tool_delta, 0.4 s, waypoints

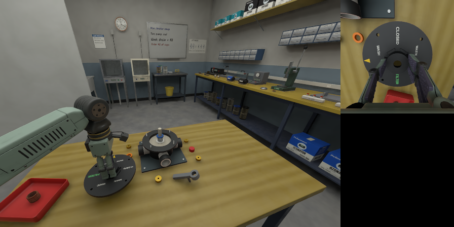R -231 381 328, 0 100 0, 28 0 -96, 52. Base. Camera 468, 0 43 90, 100 0 0

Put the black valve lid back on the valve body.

R536481411499500499491 B500500500
